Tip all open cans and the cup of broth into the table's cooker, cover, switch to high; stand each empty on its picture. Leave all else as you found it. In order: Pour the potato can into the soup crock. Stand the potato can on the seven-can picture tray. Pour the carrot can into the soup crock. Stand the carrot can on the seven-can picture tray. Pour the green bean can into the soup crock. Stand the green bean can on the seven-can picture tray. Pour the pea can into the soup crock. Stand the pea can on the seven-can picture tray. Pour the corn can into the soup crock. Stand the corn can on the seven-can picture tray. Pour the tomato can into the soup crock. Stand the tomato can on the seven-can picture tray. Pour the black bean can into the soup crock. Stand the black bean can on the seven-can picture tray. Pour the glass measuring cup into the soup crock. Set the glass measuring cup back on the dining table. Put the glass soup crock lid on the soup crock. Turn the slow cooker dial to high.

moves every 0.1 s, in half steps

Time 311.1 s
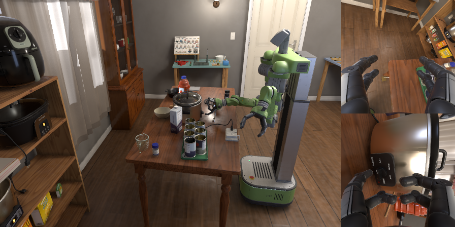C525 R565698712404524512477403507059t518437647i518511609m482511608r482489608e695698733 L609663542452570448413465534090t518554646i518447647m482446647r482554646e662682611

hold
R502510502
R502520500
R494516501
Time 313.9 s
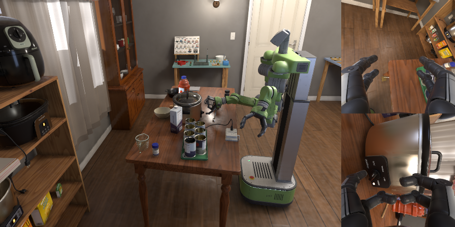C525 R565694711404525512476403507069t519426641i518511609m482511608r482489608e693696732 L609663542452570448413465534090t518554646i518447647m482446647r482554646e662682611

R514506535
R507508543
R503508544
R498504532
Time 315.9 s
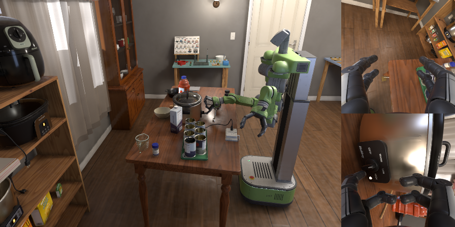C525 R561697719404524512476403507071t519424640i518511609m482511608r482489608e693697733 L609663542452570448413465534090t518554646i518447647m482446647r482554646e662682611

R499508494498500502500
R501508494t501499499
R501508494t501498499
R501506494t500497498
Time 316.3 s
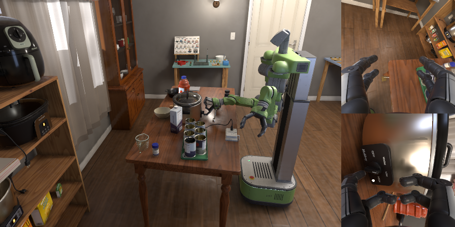C525 R560699718404524512477403508072t520423640i518511609m482511608r482489608e693697733 L609663542452570448413465534090t518554646i518447647m482446647r482554646e662682611

R501504492t500498499
R501504490
R501502490
R501498490
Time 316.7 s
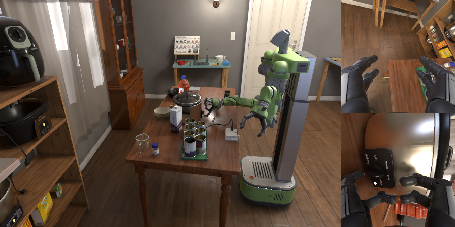C525 R560699715404524512477403507074t519422639i518511609m482511608r482489608e692698733 L609663542452570448413465534090t518554646i518447647m482446647r482554646e662682611

R501496490
R501494492
R501494494
R501492494
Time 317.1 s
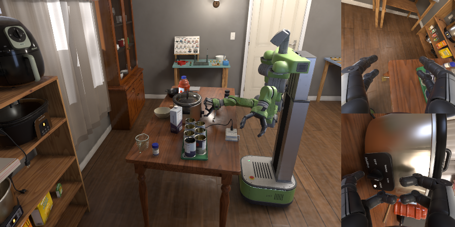C525 R560699714404524512477403508074t519422639i518511609m482511608r482489608e692698732 L609663542452570448413465534090t518554646i518447647m482446647r482554646e662682611

R502490496
R502490498
hold
hold
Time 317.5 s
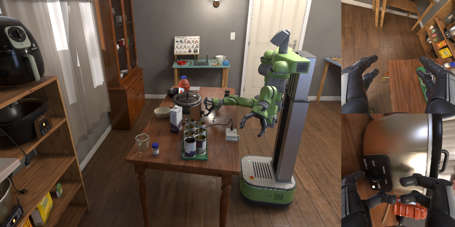C525 R560697713404524512477403508074t519422639i518511609m482511608r482489608e691697732 L609663542452570448413465534090t518554646i518447647m482446647r482554646e662682611

R504502500
R506504497
R508506497
R510506497
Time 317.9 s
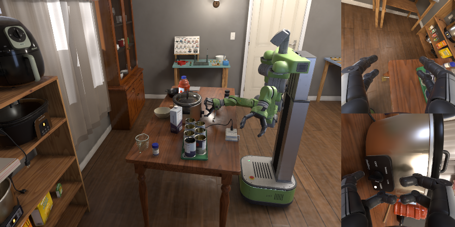C525 R560698712404524512477403508074t519422639i518511609m482511608r482489608e691697732 L609663542452570448413465534090t518554646i518447647m482446647r482554646e662682611

R522506497
R532498496e521508508 Le500500502
R530476496
R524450499
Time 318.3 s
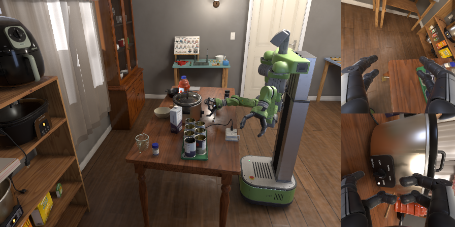C525 R566696711404524512477403508074t519422639i518511609m482511608r482489608e695698733 L609663542452570448413465534090t518554646i518447647m482446647r482554646e662682611

R526428499
R532422498
R532418498
R526420499
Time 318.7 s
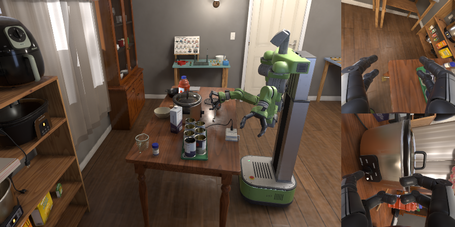C525 R572680710404524512477403508074t519422639i518511609m482511608r482489608e696695734 L609663542452570448413465534090t518554646i518447647m482446647r482554646e662682611

R514430500
R506448501
R502470500
hold
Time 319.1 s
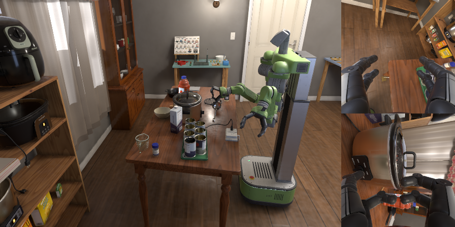C525 R573671710404524512477403508074t519422639i518511609m482511608r482489608e694692733 L609663542452570448413465534090t518554646i518447647m482446647r482554646e662682611

hold
hold
hold
hold
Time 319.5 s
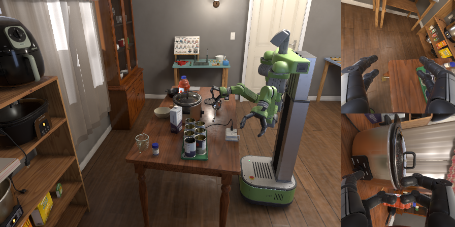C525 R573671710404524512477403508074t519422639i518511609m482511608r482489608e694692733 L609663542452570448413465534090t518554646i518447647m482446647r482554646e662682611

hold
hold
hold
hold
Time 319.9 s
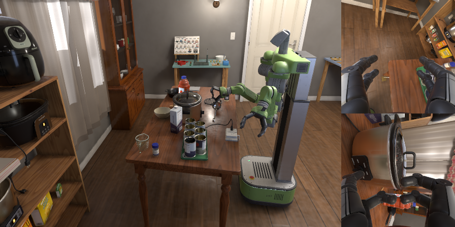C525 R573671710404524512477403508074t519422639i518511609m482511608r482489608e694692733 L609663542452570448413465534090t518554646i518447647m482446647r482554646e662682611

hold
hold
hold
hold
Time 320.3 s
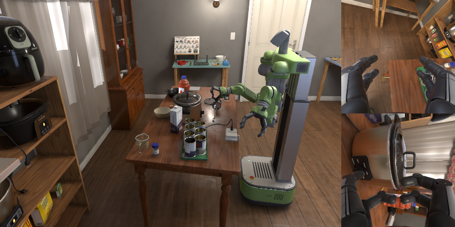C525 R573671710404524512477403508074t519422639i518511609m482511608r482489608e694692733 L609663542452570448413465534090t518554646i518447647m482446647r482554646e662682611

hold
hold
hold
hold
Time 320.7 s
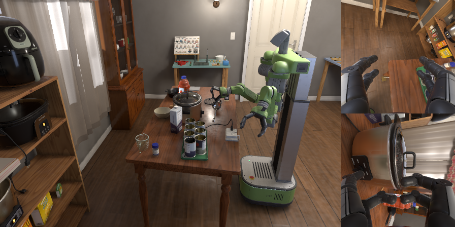C525 R573671710404524512477403508074t519422639i518511609m482511608r482489608e694692733 L609663542452570448413465534090t518554646i518447647m482446646r482554646e662682611

hold
hold
hold
hold
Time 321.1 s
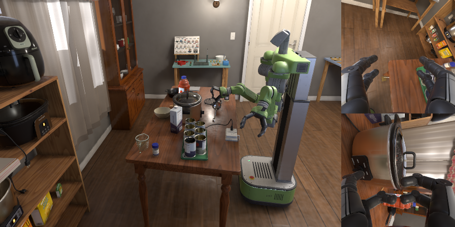C525 R573671710404524512477403508074t519422639i518511609m482511608r482489608e694692733 L609663542452570448413465534090t518554646i518447647m482446647r482554646e662682611

hold
hold
hold
hold
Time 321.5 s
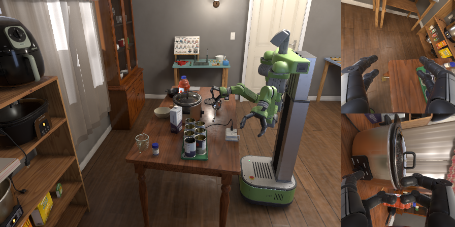C525 R573671710404524512477403508074t519422639i518511609m482511608r482489608e694692733 L609663542452570448413465534090t518554646i518447647m482446647r482554646e662682611

hold
hold
hold
hold
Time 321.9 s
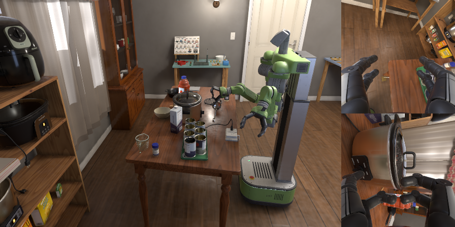C525 R573671710404524512477403508074t519422639i518511609m482511608r482489608e694692733 L609663542452570448413465534090t518554646i518447647m482446647r482554646e662682611

hold
hold
hold
Rt500498500
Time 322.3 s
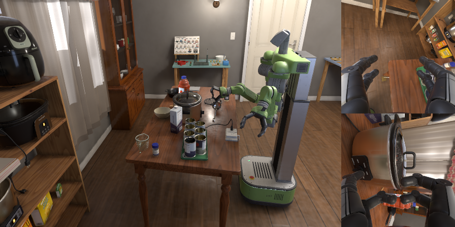C525 R573671710404524512477403508074t519422639i518511609m482511608r482489608e694692733 L609663542452570448413465534090t518554646i518447647m482446647r482554646e662682611

Rt499508505
Rt499511506
Rt499511505
Rt500509503
